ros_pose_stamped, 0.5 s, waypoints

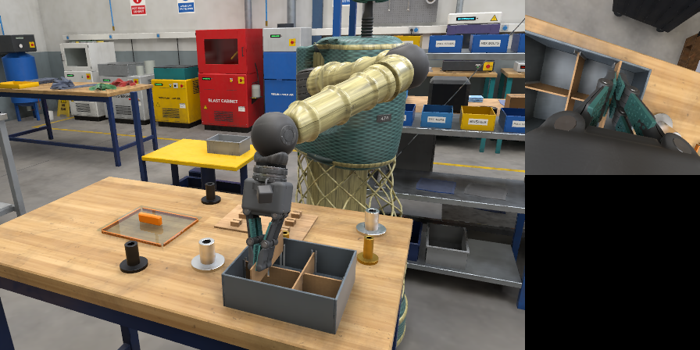R 849 -691 964, 26 -23 -94, -66 -75 0, 2. Base. Camera 1485 -887 1362, -90 29 -33, 31 95 -2
pose: {position: {x: 0.8486, y: -0.6907, z: 0.9642}, orientation: {x: 0.921, y: -0.346, z: 0.166, w: 0.061}}
gripper: {position: 0.0024}
base: {forward: 0.0000, left: 0.0000, turn_left: 0.000}

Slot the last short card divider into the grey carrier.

pose: {position: {x: 0.8487, y: -0.6903, z: 0.9522}, orientation: {x: 0.921, y: -0.346, z: 0.166, w: 0.061}}
gripper: {position: 0.0000}
